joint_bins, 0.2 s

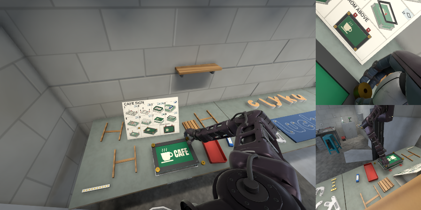R joints 57 69 -119 81 -16 -17 123, 404 -430 898, 0 0 -100, 99 -16 0, 19, tips 11 23 104, 20 55 106, 5 55 105, -8 36 47, -18 35 43. Torso joints 879. Base. Head -28 42. Camera 124 -45 1607, 66 -34 -67, -47 -89 0

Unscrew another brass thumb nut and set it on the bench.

133 126 121 134 151 110 129 75 127 122 129 128 132 129 128 133 129 128 127 128 128 127 128 128 128 128 128 128 128
